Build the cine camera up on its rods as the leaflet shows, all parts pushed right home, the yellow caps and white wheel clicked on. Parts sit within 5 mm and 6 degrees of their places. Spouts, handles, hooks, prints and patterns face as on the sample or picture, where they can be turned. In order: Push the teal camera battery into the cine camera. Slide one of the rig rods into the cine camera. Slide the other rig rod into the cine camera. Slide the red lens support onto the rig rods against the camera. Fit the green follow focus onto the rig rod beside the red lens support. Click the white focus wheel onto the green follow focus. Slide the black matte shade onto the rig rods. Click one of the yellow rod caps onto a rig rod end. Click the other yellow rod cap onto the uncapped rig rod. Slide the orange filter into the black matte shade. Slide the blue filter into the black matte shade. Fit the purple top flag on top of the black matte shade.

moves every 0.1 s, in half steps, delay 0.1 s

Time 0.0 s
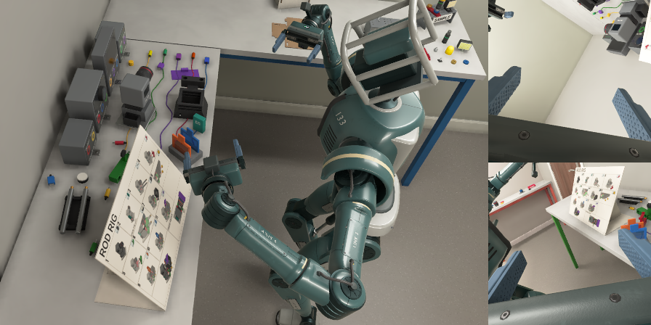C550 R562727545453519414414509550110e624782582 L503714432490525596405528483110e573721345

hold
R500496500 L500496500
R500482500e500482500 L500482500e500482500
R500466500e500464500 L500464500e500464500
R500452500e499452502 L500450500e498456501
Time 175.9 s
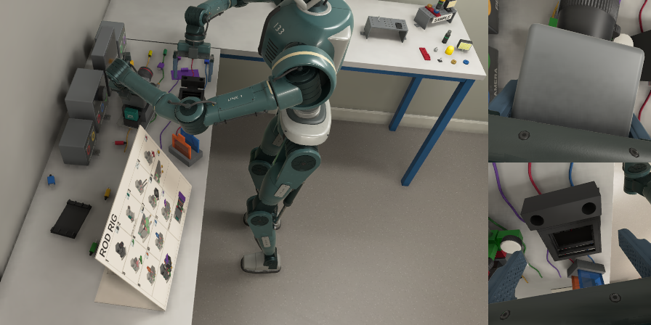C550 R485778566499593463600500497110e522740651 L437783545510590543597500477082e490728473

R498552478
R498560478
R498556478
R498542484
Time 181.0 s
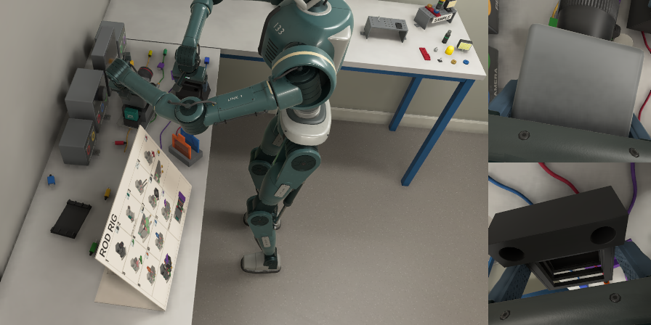C550 R484793575507592538402500518089e497721625 L437783545510590543597500477082e490727473

hold
hold
R498500500500500500500
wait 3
R498502500500500500521
hold
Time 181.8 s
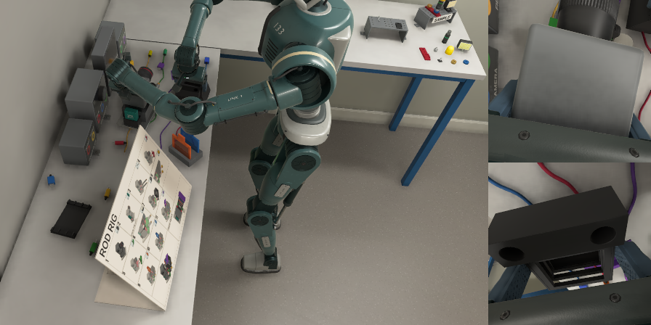C550 R484793575508592538402501518089e497721625 L437783545510590543597500477082e490727473

hold
hold
hold
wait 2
R498494498
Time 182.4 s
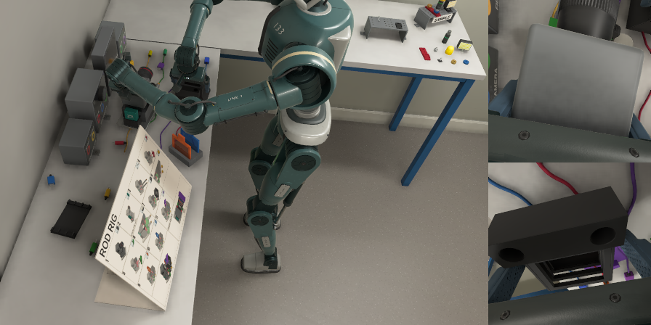C550 R484793575507592538402501518110e497722624 L437783545510590543597500477082e490727473

R498484494
R498468488
R496456486502502500500
R498448496506510502500e488462486
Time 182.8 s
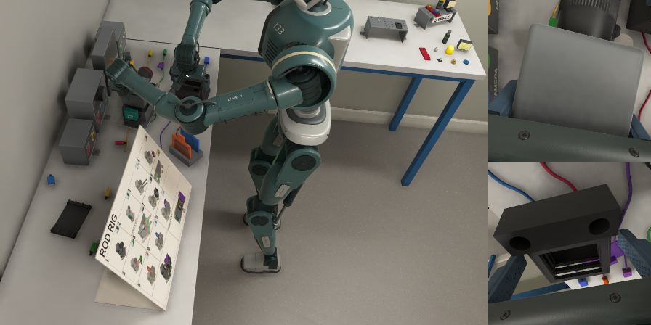C550 R484789573507592538402501518110e496720624 L437783545510590543597500477082e490727473

R502448508512518500500e488450490
R508454520514532498500e490444494
R514464522514546494500e494442500
R518472518508556492500e498458504
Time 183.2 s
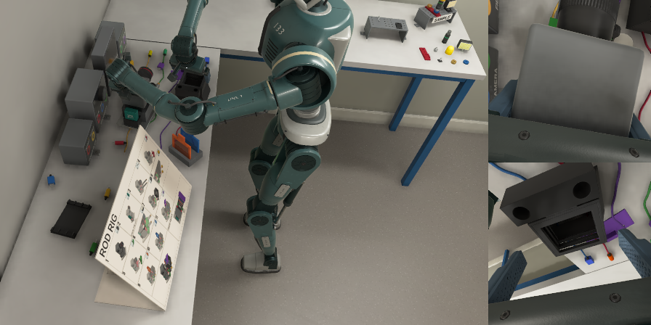C550 R485779575515589543406499534110e494711622 L437783545510590543597500477082e490728474

R518478510504562488500e504482516
R516484508504566486500
R512490508504566486500
R508494508506566486500
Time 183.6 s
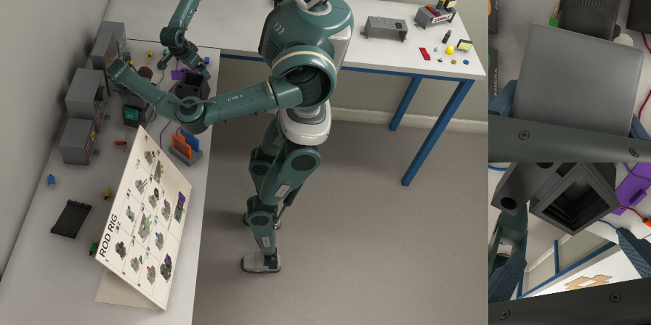C550 R489774578540585535431503572110e495706625 L437783545510590543597500477082e490727474

R504496510506566484500
R502496508504564482500
R502496508502564482500
R500498508500564484500
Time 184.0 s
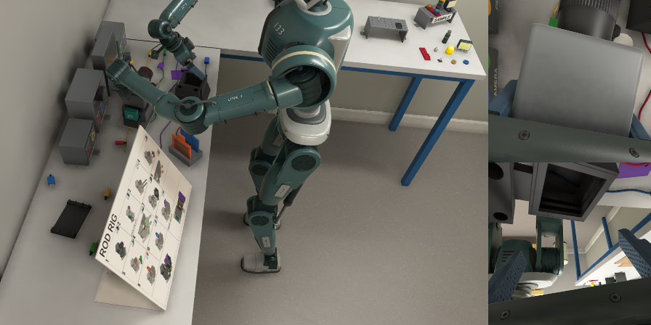C550 R490773580563577510478505597110e498710633 L437783545510590543597500477082e490727473

R498498506498566484500
R496496506496566484500
R494494506494564484500
R494496506492564484500
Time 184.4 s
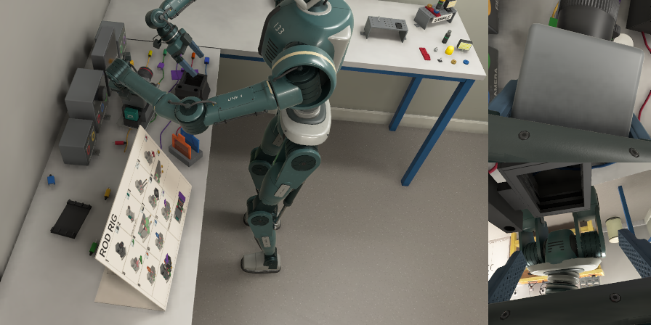C550 R490772581568571481520507598110e503712641 L437783545510590543597500477082e490727473

R492496506490564484500
R490496506488564486500
R488496506486564488500
R488496506486566490500
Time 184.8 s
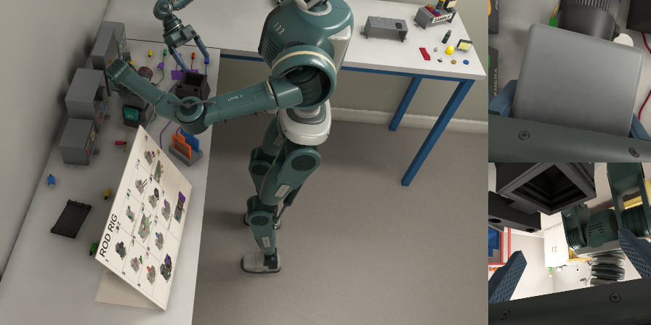C550 R488771582558562446563509577110e512715653 L437783545510590543597500477082e490727473

R486496508484566490500
R488500508484564490500
R490506506486564490500
R494514504486564490500
